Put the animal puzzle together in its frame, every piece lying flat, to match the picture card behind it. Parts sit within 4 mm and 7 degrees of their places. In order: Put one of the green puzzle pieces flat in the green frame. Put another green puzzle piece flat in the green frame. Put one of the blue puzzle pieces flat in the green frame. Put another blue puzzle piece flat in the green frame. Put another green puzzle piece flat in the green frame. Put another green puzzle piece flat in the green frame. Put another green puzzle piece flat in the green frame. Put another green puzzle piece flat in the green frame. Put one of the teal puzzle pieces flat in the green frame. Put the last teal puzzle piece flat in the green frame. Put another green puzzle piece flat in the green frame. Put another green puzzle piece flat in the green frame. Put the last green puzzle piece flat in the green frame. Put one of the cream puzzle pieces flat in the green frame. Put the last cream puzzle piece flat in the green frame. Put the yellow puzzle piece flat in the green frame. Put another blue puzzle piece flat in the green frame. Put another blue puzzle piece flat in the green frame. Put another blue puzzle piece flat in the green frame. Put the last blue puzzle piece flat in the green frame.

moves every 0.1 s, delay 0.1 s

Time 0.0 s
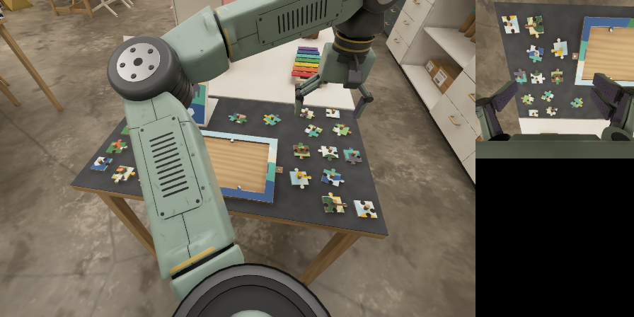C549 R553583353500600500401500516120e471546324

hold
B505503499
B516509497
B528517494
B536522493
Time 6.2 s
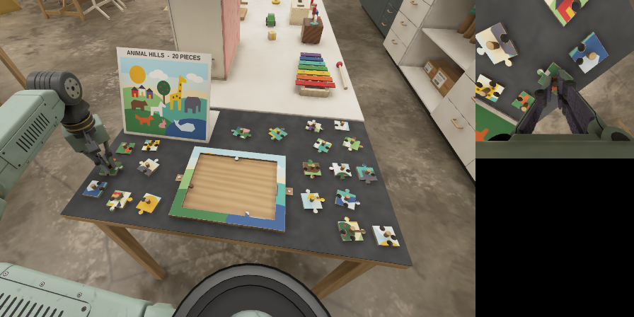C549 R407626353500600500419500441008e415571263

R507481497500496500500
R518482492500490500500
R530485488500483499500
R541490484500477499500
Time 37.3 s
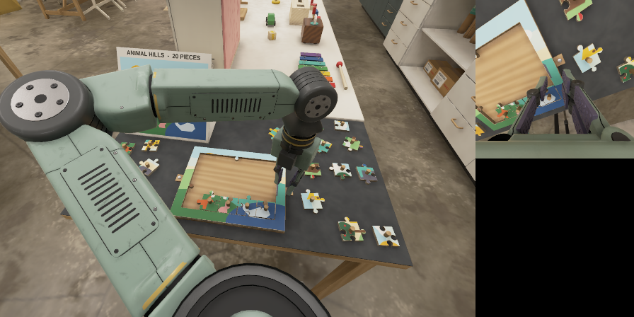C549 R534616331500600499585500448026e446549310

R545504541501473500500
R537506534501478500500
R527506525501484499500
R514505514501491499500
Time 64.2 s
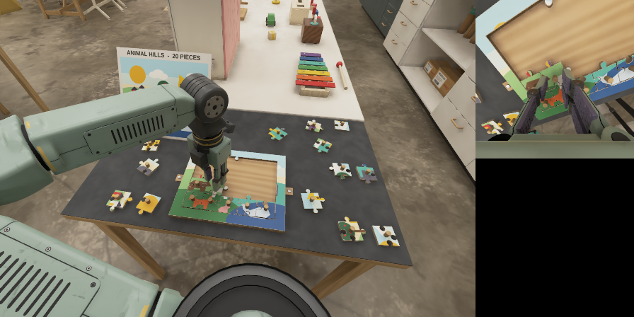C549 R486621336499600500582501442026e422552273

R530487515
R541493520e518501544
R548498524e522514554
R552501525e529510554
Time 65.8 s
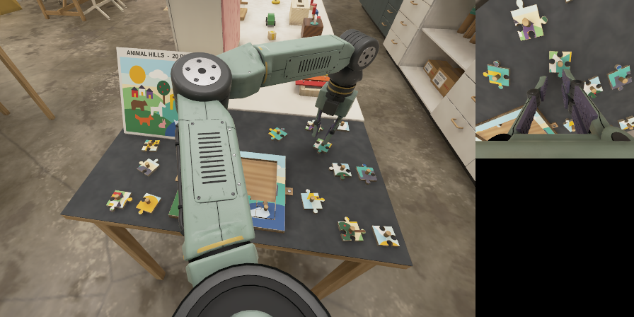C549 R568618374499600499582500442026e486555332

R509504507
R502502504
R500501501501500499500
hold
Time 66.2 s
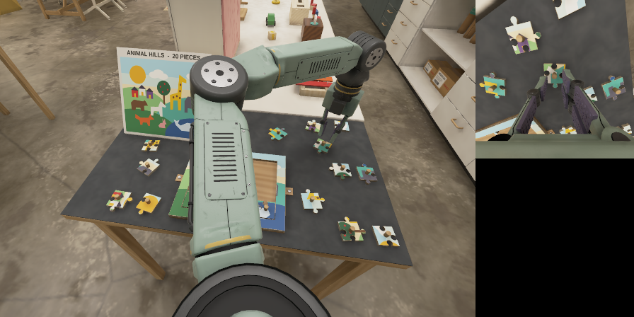C549 R572619377499600500582500442026e493557334

hold
hold
R499506500
R498512500
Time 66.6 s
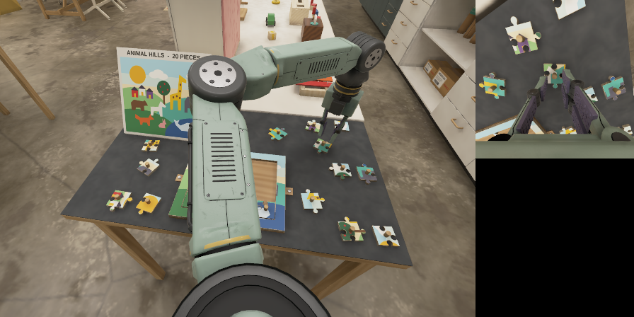C549 R572619377500600500582500442026e492557334

R499516500
R499516500
R499513500
R499508501500500500474
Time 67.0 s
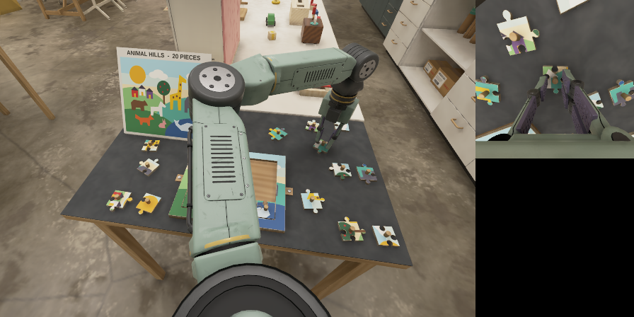C549 R571626377500600500582500442026e492560334

R500504500
hold
hold
hold
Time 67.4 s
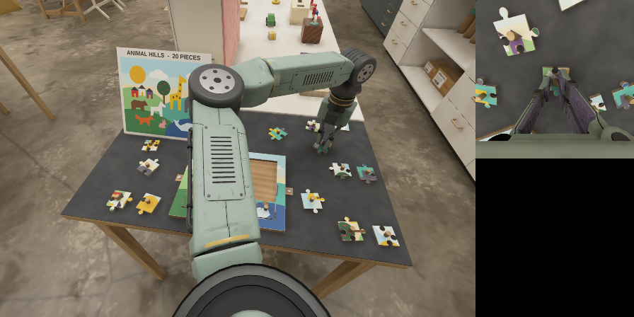C549 R571628377500600500582500442010e491561335

hold
hold
hold
R500499500
R500494500
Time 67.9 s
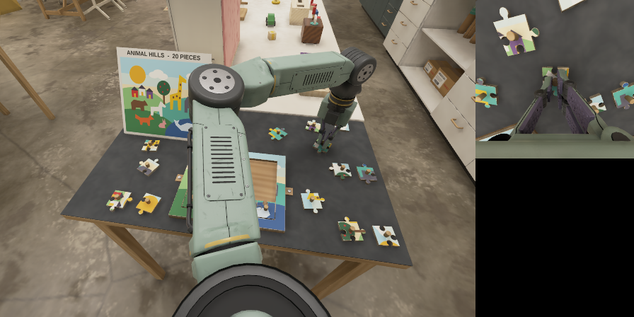C549 R571628377500600500582500442008e491561335

R500488500
R498483499
R493481496500499500500
R482482489500496500500
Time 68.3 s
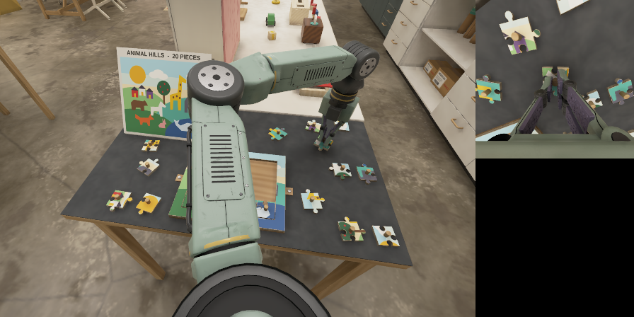C549 R571623377500600500582500442008e491559334

R470485482500494500500
R459490477499492500500
R453495473499491500500
R449498470499491501500
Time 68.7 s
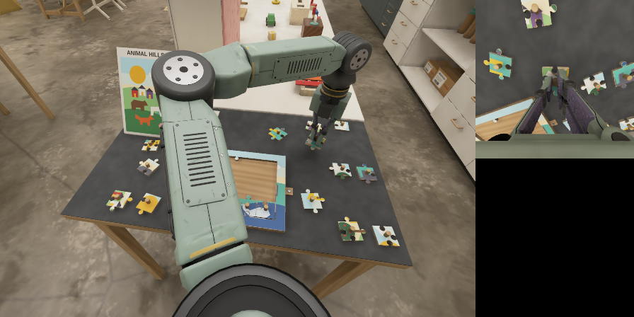C549 R559616370500600501586500449008e477553329

R448499469499490501500
R449500469499490500500
R449501469498490500500e451508468
R448501469498490500500e451517466
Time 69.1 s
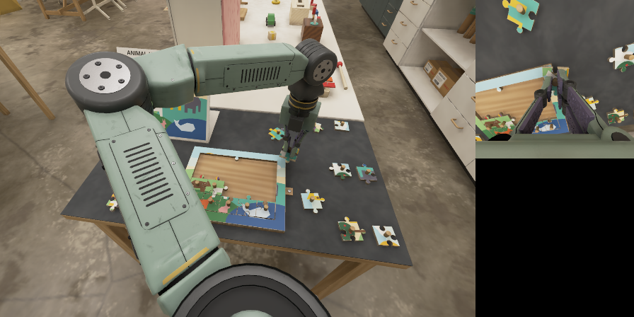C549 R533616355500600501593500464008e449550313

R448501469499490501500e454512460
R449501469499490501500
R450503470499490501500
R457505475499492500500
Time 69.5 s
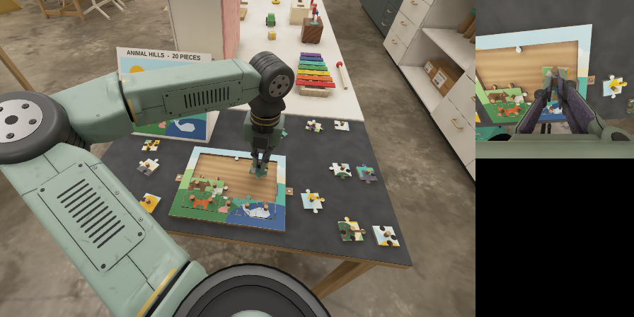C549 R513616343500600501597500477008e434553299

R466507480499494500500
R478510487499496501500
R489511494500498501500
R496511498500499500500
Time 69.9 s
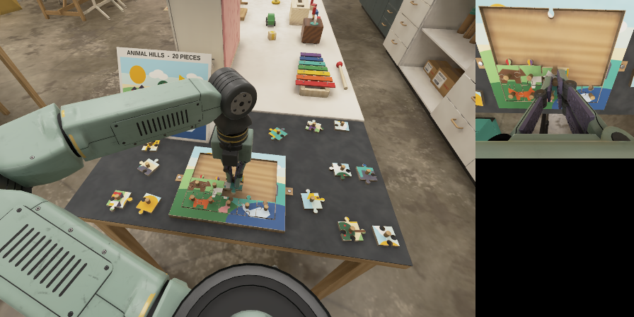C549 R498619334500600500599500487008e424555283

R499509499
R500505500
hold
hold
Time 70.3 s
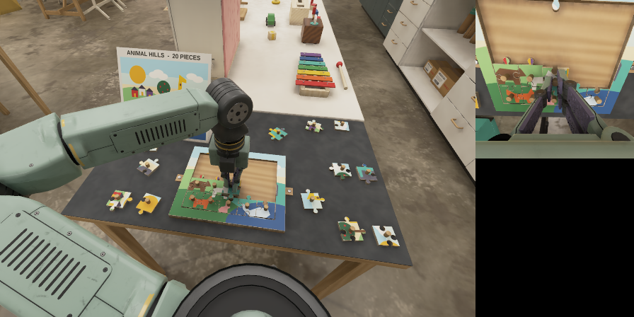C549 R497623333500600500599500488008e423557282

R500500500
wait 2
R500502500
R500503500500501500500
R500504500
R500505500
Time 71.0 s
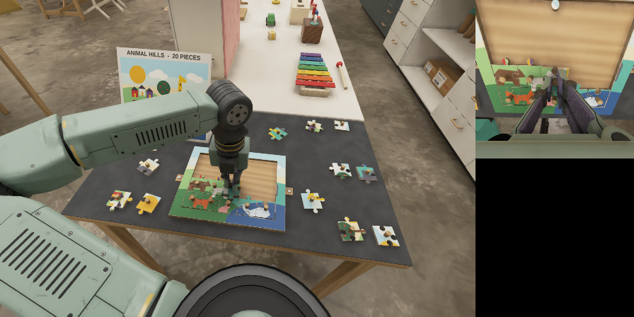C549 R497624333500600500599500487008e423557282

R500506500
R500507500
hold
hold
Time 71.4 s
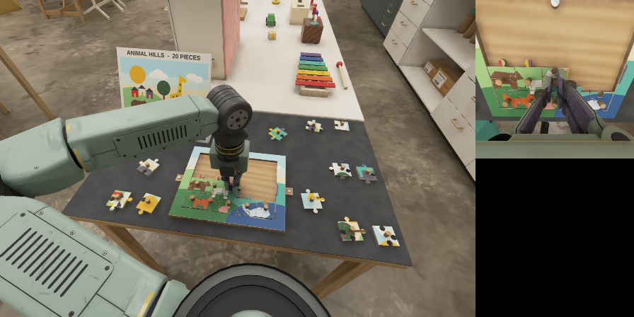C549 R497626333500600500599500487008e423558282

hold
hold
R500501500500500500518
hold
hold
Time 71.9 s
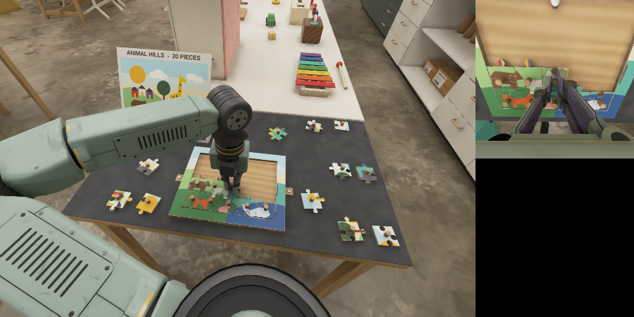C549 R497626333500600500599500487011e423558282

hold
hold
hold
R500497500
R500491500
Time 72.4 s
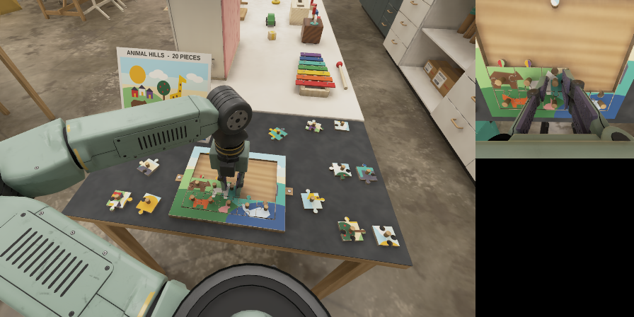C549 R497626333500600500599500487026e423558282

R500485501
R502482504
R508483511
R515485522
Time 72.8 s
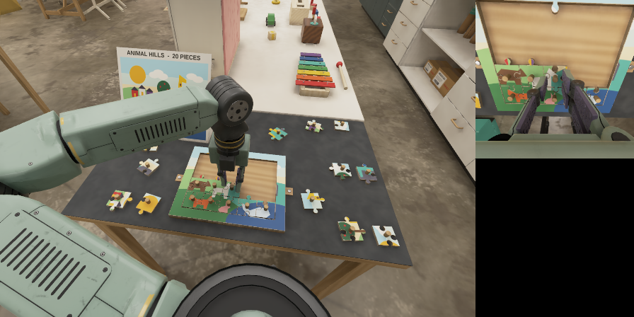C549 R498621334500600500599500487026e424556282

R522490533
R528496540
R531500544
R533500547
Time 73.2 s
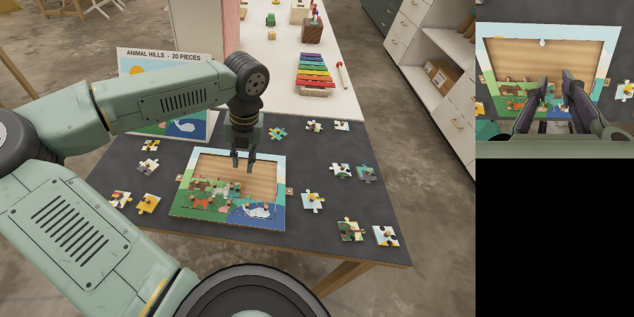C549 R507616347500600500599500487026e432553296

R533500548
R533501548
R532502547
R533502547501500500500
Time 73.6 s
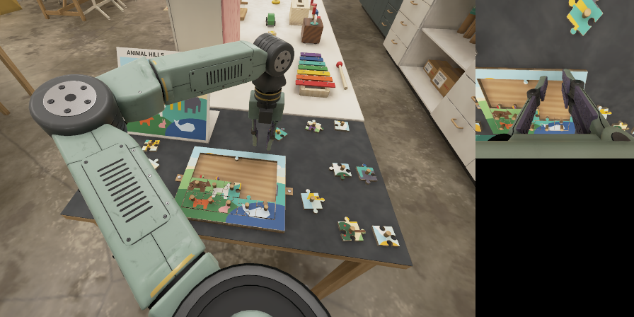C549 R521616368500600499599500487026e449554314

R530504543
R525506537
R517506526
R509506514
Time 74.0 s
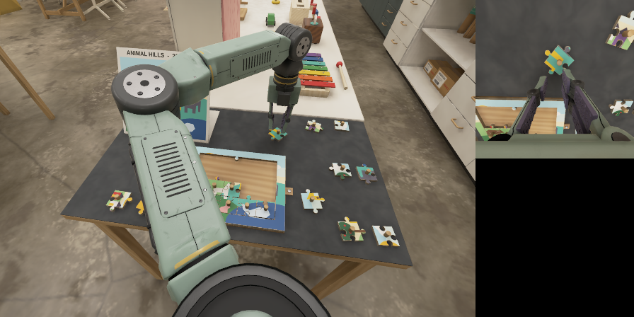C549 R535618386500600499599500487026e467557327

R503504506
hold
R500501501
hold
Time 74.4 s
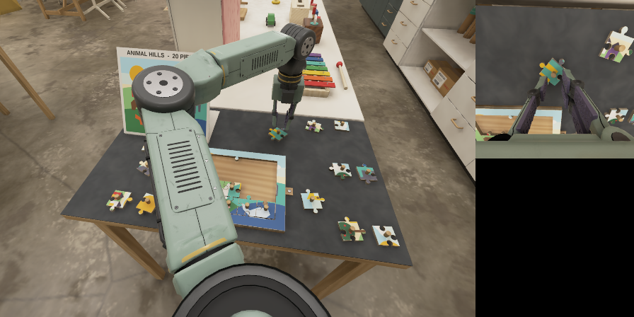C549 R537619390500600500599500487026e471559329

R500500500
hold
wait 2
R499506501
R498512501
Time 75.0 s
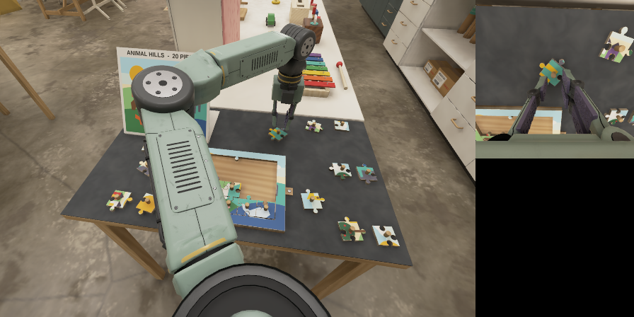C549 R537619390500600500599500487026e471559329

R498516501
R498516500
R499512500
R500508500500500500474
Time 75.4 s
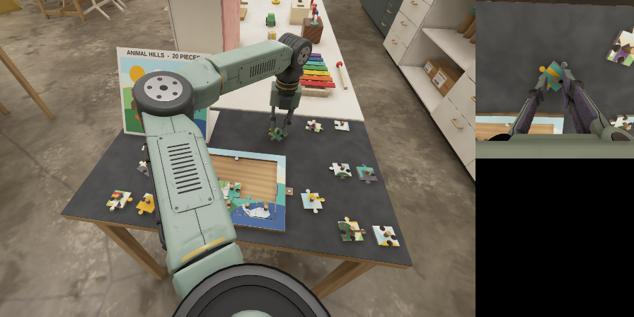C549 R536625391500600500599500487026e470561329

R500504500
hold
hold
hold
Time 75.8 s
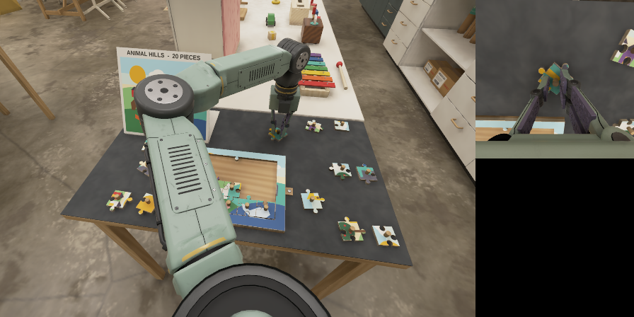C549 R536628391500600500599500487014e470563329

hold
hold
hold
R500499500
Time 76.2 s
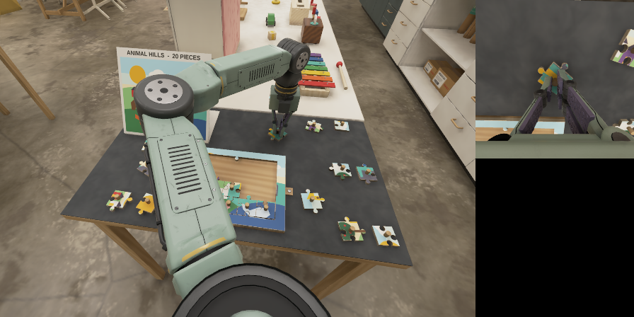C549 R536628391500600500599500487008e470563329

R500494500
R500488500
R499483497500501500500
R497481492500504500500
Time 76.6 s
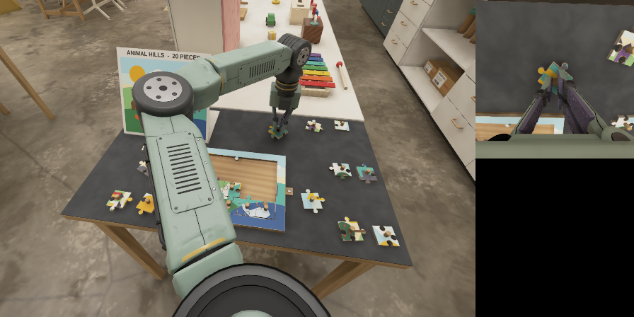C549 R536624391500600500599500487008e470561329

R491482479500509500500e482492490
R484485466500514500500e469494483
R478490454499520500500
R474495445499524500500
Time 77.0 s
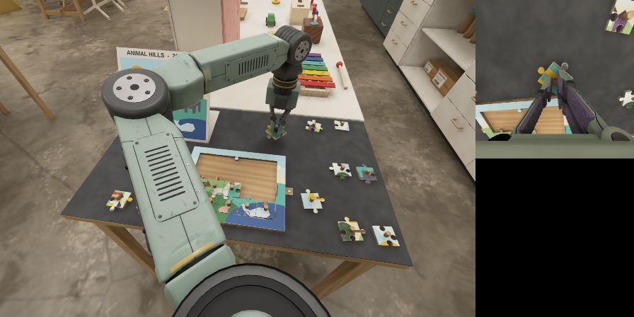C549 R531617380500600501595501470008e462557324

R473498440499525500500
R474500441498525500500
R473502441498526500500
R474503442498525500500
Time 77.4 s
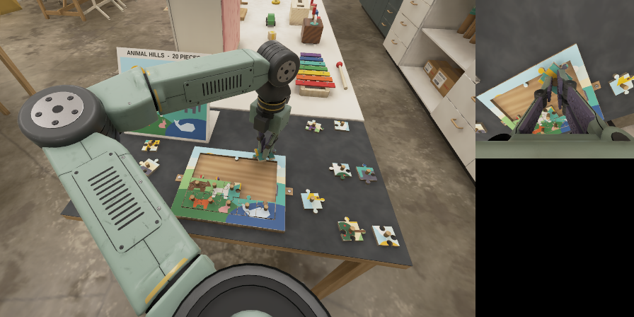C549 R519616354500600501577501437008e443556310

R478505450498521500500
R481508458498518501500
R488510473499512501500
R494511487499506500500
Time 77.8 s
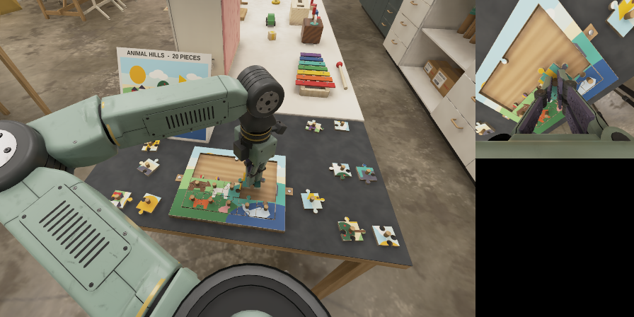C549 R510619334500600501555501417008e430559295

R498511496
R500510499
hold
R500502500
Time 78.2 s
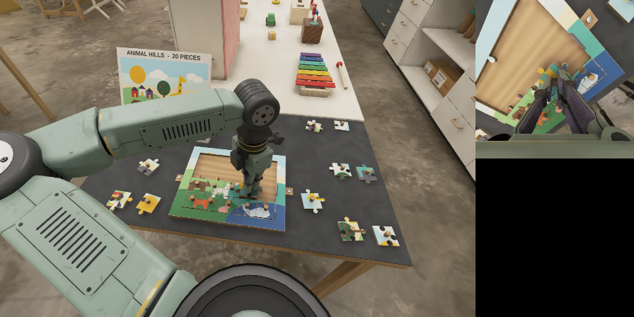C549 R509623332500600500553500415008e428562293

hold
hold
hold
R500501499500501500500
R500502499
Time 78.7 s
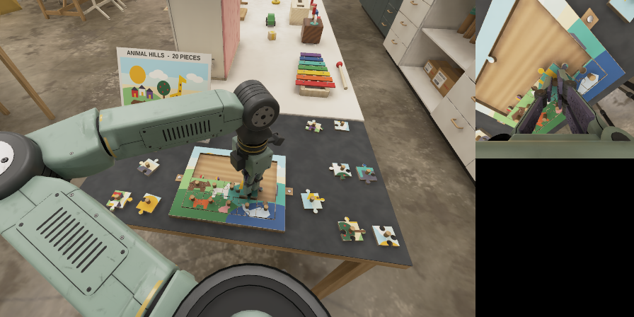C549 R509623332500600500553500415008e428562293

R500504499500501500500
R500505500
R500505500
R500506500
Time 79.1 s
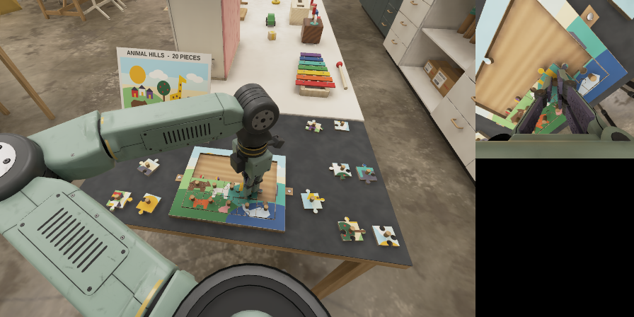C549 R509625332500600500552500414008e428563293

hold
hold
hold
R500500500500500500518
hold
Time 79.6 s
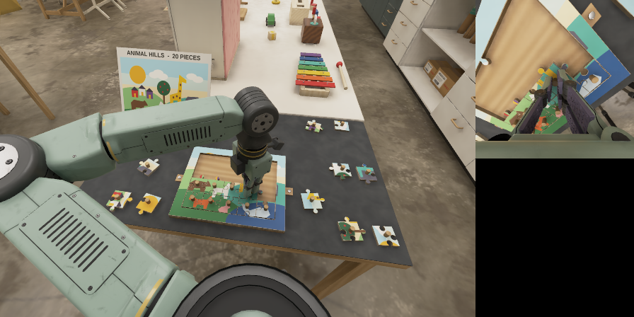C549 R509626332500600500552500414008e427563293

hold
hold
hold
hold
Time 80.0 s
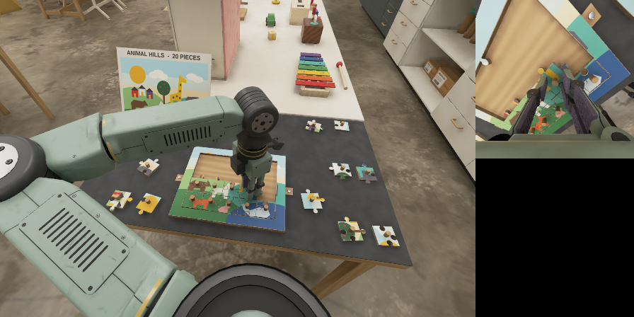C549 R509626332500600500552500414026e427563293

R500497500
R500491500
R501486500
R504482501
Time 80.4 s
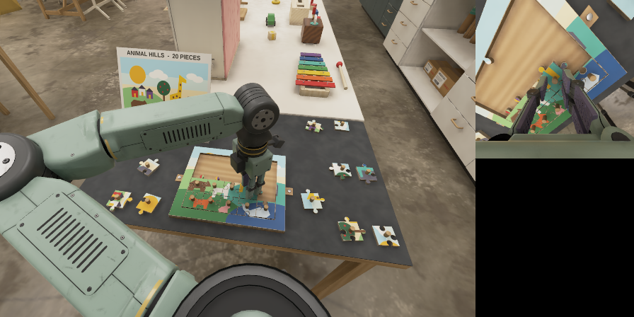C549 R509624332500600500552500414026e428562293

R514483503500498500500
R528485506500497500500
R542490508500496500500e530491537
R553496510500495500500
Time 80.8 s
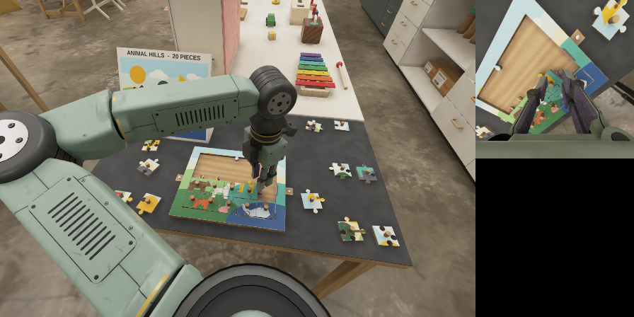C549 R518617333500600500554500416026e432558298

R559500511500494500500
R560500511500493500500
R560500511501494499500
R561500511501494499500
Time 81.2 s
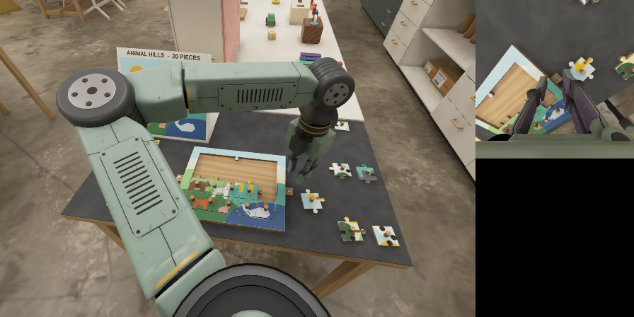C549 R544616338499600499562500422026e453553317

R561500511501493499500
R560500512501494499500
R560501512500494499500
R560503512500494499500
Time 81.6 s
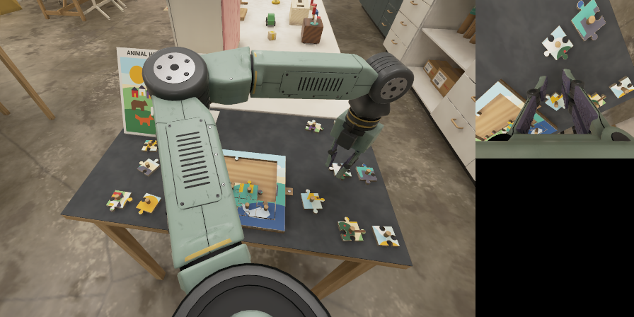C549 R571616343499600500569500428026e478552329

R554504510501494499500
R547506509501495499500
R533506507501497499500
R518505504501498499500
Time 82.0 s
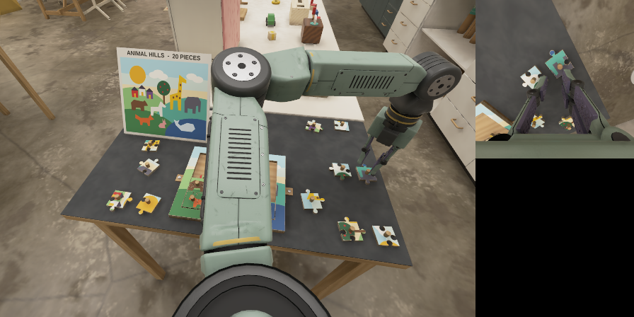C549 R593618346499600499575500433026e502554334

R507504503
R502502501
hold
hold
hold
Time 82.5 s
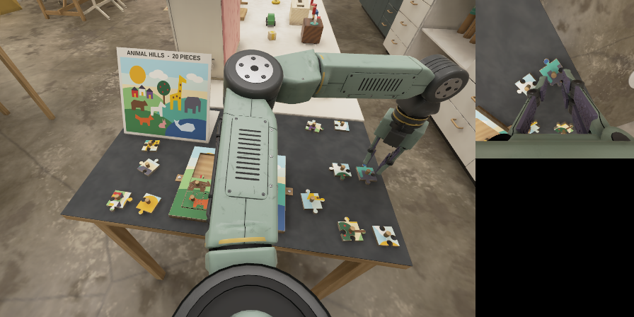C549 R597619347500600500575500434026e507555334

hold
R499506501
R499513502
R499517502
R500516501
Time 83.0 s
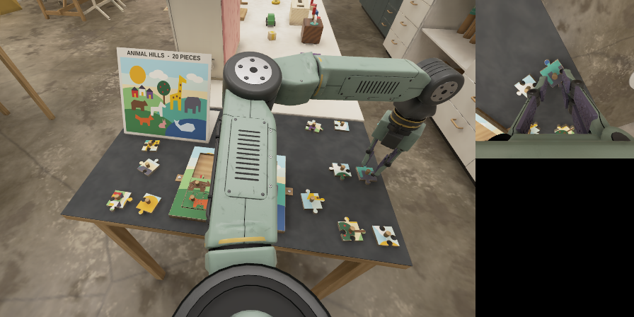C549 R596622348500600500576500434026e507556334

R500512500
R500509500500500500474
hold
R500501500
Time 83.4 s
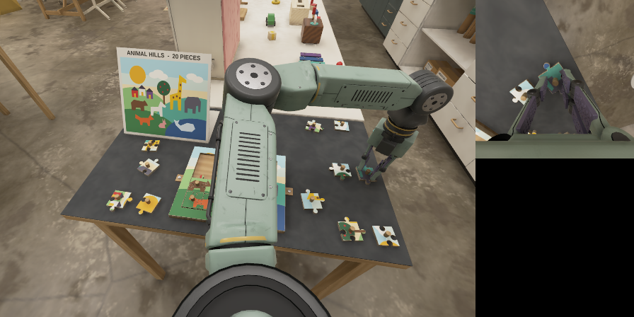C549 R596627348500600500575500434026e507559335

hold
hold
hold
hold
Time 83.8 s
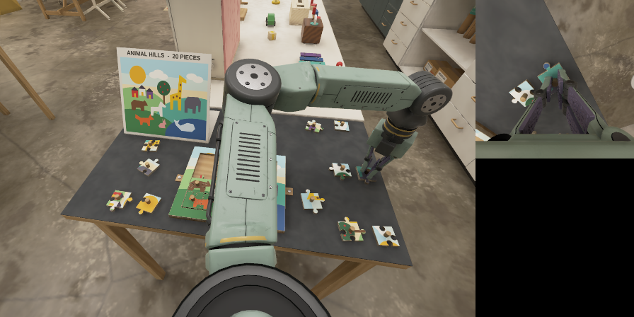C549 R596628348500600500575500434009e507559335

hold
R500499500
R500494500
R499489500
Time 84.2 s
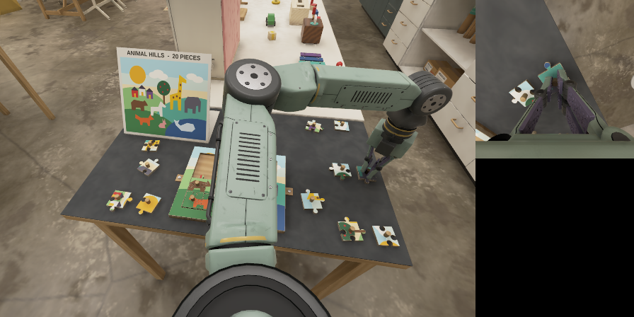C549 R596628348500600500575500434008e507559335

R498484500500502500500
R496481499500506501500
R489482497500514501500
R482485495500522500500
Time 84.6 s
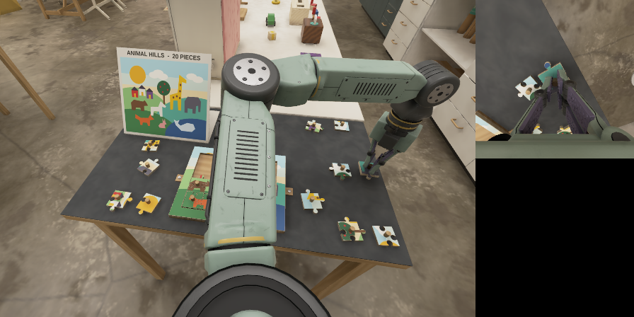C549 R595621348500600500573500431008e506556334

R475490494500530500500
R470495493499536500500
R468498492499539500500e468509499
R468499492500539501500e469510498
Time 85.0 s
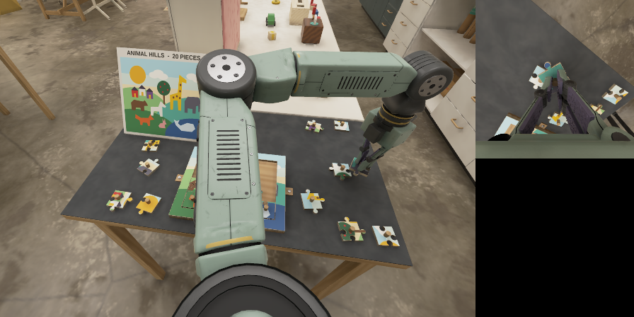C549 R585616345500600500536500407008e495555334

R468500492500540501500
R469501492499539501500
R468501492499539500500
R468500492499540500500
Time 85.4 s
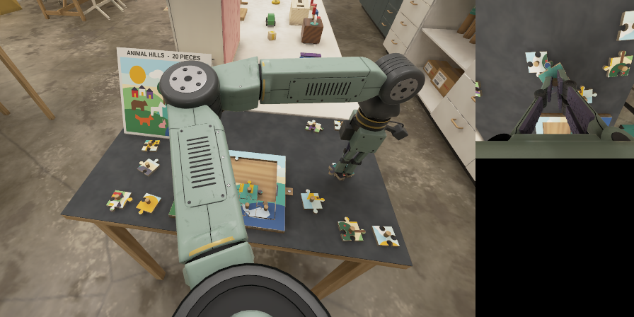C549 R571616342500600501477501403008e481559332

R468500492500539501500
R468500492500540501500
R469500492499539501500
R468500492499540501500
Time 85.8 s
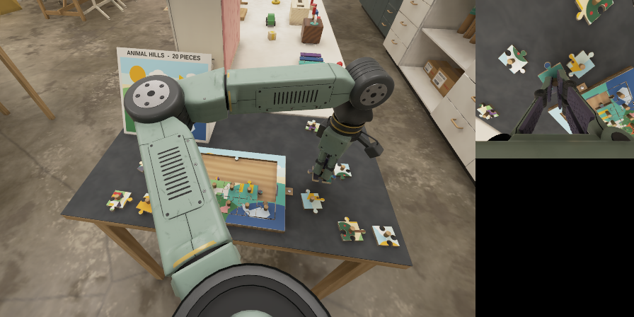C549 R556616338500600501426501433008e467563328

R469501492500539500500
R468500492500540500500
R468500492499540501500e472501481
R468500492499540501500e472496478
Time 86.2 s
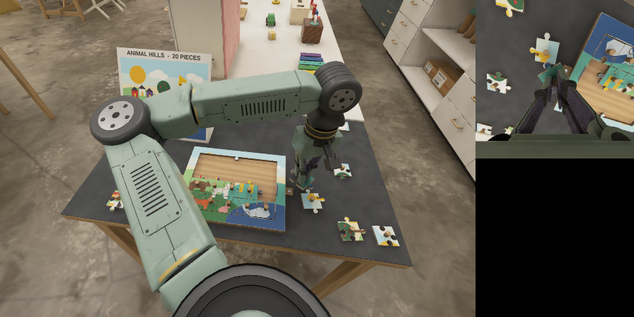C549 R540616334501600500400501496008e450568319

R468501492500539501500e473503478
R470502492500537501500e474497476
R474505493500533500500e477496476
R479507494499527500500
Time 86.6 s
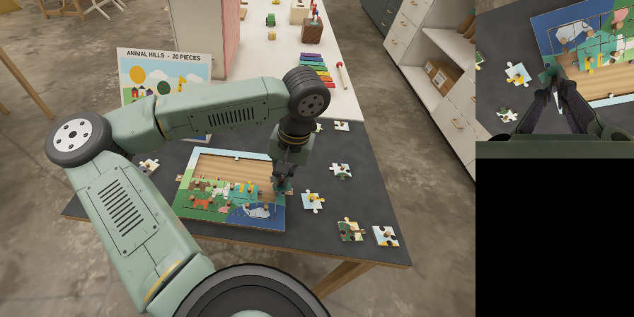C549 R528617331500600500411500546008e441568311

R487510497499517500500
R494511499500508501500
R498511499
R499508500500501500500
